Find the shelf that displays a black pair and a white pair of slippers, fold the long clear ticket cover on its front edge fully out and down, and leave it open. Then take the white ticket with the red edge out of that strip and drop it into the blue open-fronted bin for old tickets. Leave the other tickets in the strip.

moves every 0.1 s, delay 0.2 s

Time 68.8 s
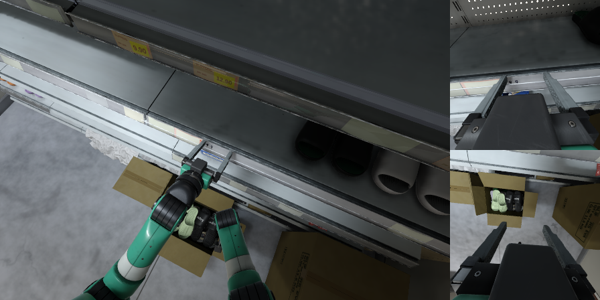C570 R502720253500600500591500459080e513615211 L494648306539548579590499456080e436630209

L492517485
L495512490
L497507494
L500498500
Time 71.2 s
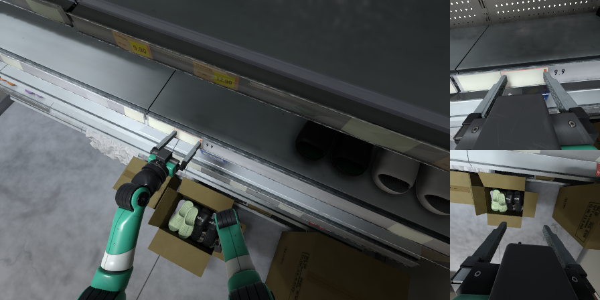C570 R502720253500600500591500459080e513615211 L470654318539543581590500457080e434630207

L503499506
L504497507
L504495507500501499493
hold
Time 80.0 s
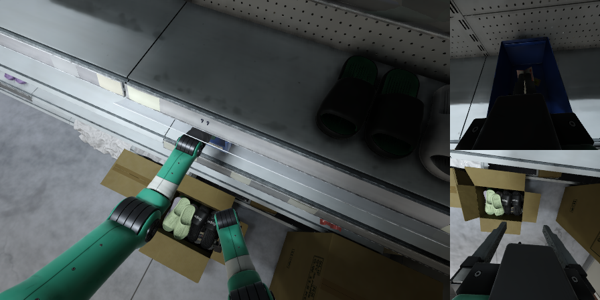C570 R502720253500600500591500459080e513615211 L496673350532557575592500461003e453614251

hold
hold
L500501500500500501540
L500501500500500501540
L500500500500500500539
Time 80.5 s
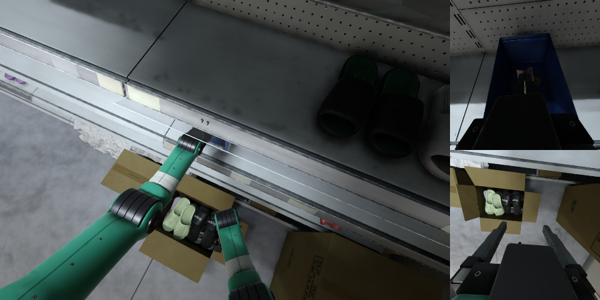C570 R502720253500600500591500459080e513615211 L496675351532559575592500461003e454611255

hold
hold
hold
hold
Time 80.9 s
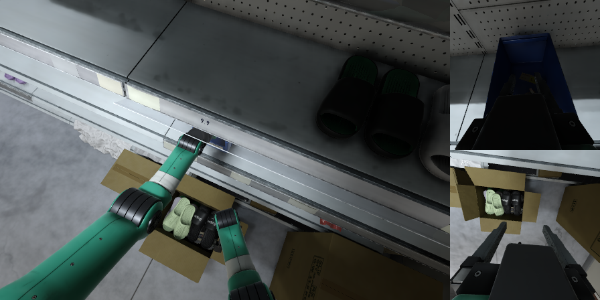C570 R502720253500600500591500459080e513615211 L496675351531559575592500461045e455611255

L498490496501500500500
L497478491503500499500
L495468486504501498500
L491467478505501498500
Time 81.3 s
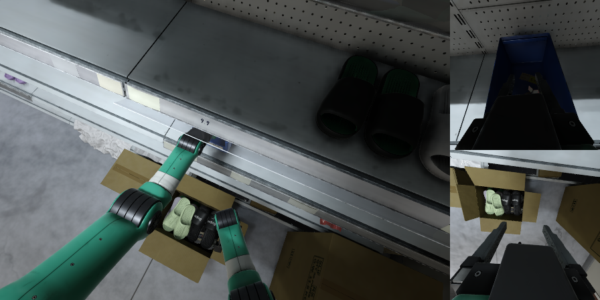C570 R502720253500600500591500459080e513615211 L495673351532558575592500461045e453614251

L485472464
L479481450
L476489441
L474495438500500500535
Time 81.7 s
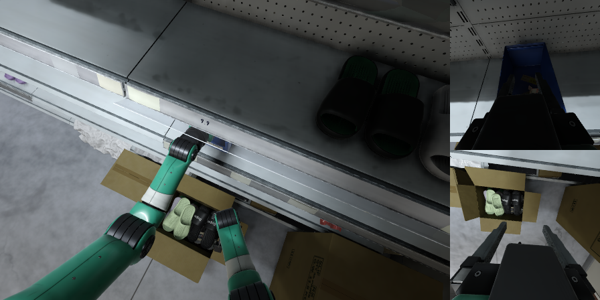C570 R502720253500600500591500459080e513615211 L492662341533554577592501460045e446624235

L473498437499500500500
L473500437
L473500437499499500500
L475500440
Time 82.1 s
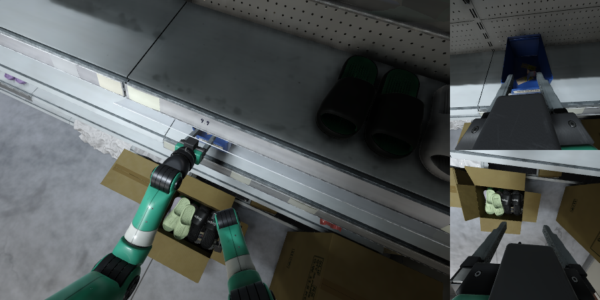C570 R502720253500600500591500459080e513615211 L483660320533555577592501460064e437630214

L477499445499500500500
L482499458
L490500476
hold
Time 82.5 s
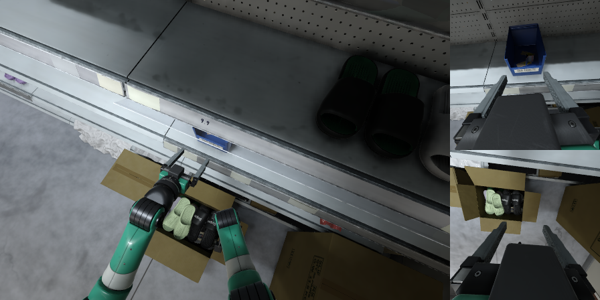C570 R502720253500600500591500459080e513615211 L474660300533556576592500461080e429629195

hold
hold
hold
L500500500
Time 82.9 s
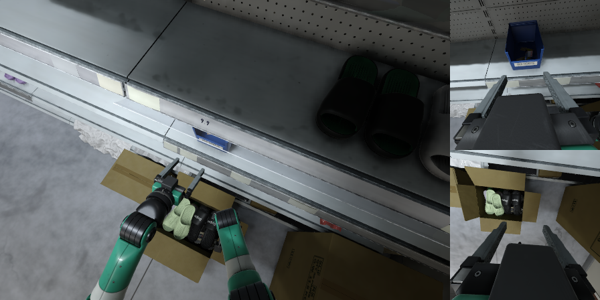C570 R502720253500600500591500459080e513615211 L472660296533556576592500460080e428629193

hold
hold
hold
hold
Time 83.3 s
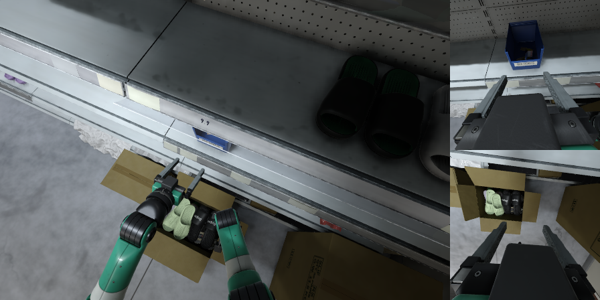C570 R502720253500600500591500459080e513615211 L472660296533556576592500460080e428629193

hold
hold
hold
hold
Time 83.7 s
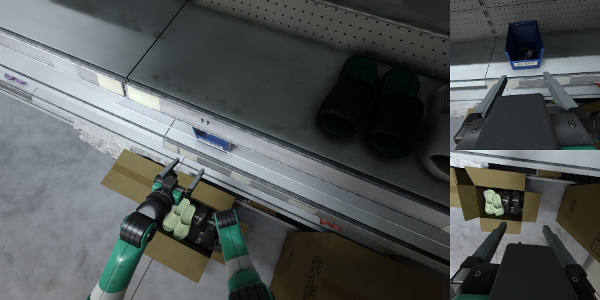C570 R502720253500600500591500459080e513615211 L472660296533556576592500460080e428629193

done
